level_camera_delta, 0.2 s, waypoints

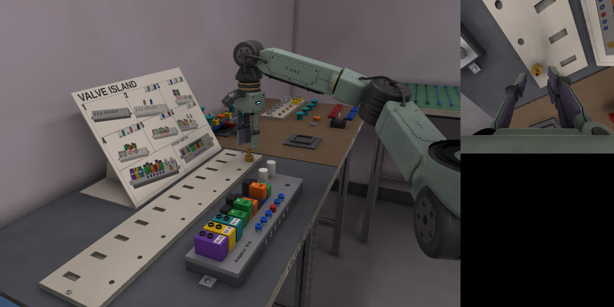R 49 347 946, 0 100 0, -54 0 84, 39. Base. Camera 425, -1 38 93, 100 2 0

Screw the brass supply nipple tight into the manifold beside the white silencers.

R500521499500500500497
